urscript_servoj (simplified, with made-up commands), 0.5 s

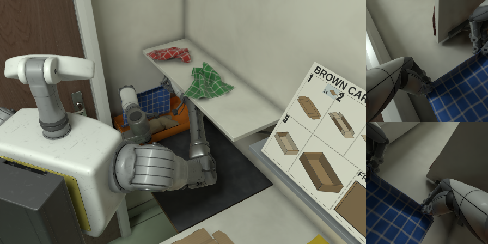R joints 40 13 -16 77 99 -31 -66, 797 31 205, 51 72 -47, 27 38 88, 0, tips 17 43 136, 26 56 136, 6 54 135, -11 52 132. L joints 29 8 -44 91 -67 -96 76, 657 148 203, 61 55 -57, -42 -38 -82, 0, tips 17 -43 135, 25 -54 136, 6 -52 135, -11 -51 131. Torso joints 737. Base. Camera -462 -523 1108, 72 27 -64, 34 -94 -1
right: servoj([0.6948, 0.2258, -0.2714, 1.3513, 1.7199, -0.5403, -1.1515])
right: rq_move(255)
right: set_thumb([0.017, 0.043, 0.136])
right: set_index([0.026, 0.056, 0.136])
right: set_middle([0.006, 0.054, 0.135])
right: set_ring([-0.011, 0.052, 0.132])
left: servoj([0.5031, 0.1433, -0.7704, 1.5879, -1.1728, -1.6700, 1.3329])
left: rq_move(255)
left: set_thumb([0.017, -0.043, 0.135])
left: set_index([0.025, -0.054, 0.136])
left: set_middle([0.006, -0.052, 0.135])
left: set_ring([-0.011, -0.051, 0.131])
set_torso([0.737])
set_base([0.000, 0.000, 0.0000])

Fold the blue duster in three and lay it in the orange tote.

right: servoj([0.6793, 0.2956, -0.3654, 1.4233, 1.5888, -0.5021, -0.9600])
right: rq_move(254)
right: set_thumb([0.020, 0.063, 0.129])
right: set_index([0.022, 0.043, 0.132])
right: set_middle([0.007, 0.050, 0.133])
left: servoj([0.4811, 0.1059, -0.7715, 1.5959, -1.1563, -1.6882, 1.3210])
left: set_thumb([0.019, -0.061, 0.129])
left: set_index([0.023, -0.044, 0.132])
left: set_middle([0.006, -0.047, 0.133])
left: set_ring([-0.011, -0.052, 0.131])
